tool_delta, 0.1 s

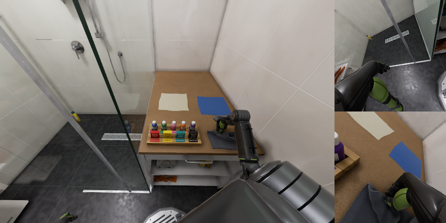R 339 582 468, 1 99 -11, 0 11 99, 0, tips 14 32 125, 21 47 125, 4 46 125, -13 47 122, -28 49 110. L -404 697 4, 7 99 -15, 45 -17 -88, 96, tips 15 12 123, 21 -106 124, 4 -106 125, -13 -107 122, -28 -104 102. Base. Head -27 42. Camera 1421, 0 67 74, 100 0 0

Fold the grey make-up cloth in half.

R500500504500500500500t505538483i498481491m501491495r500500500l500500500 L500500500500500500500 B500500500 E499500
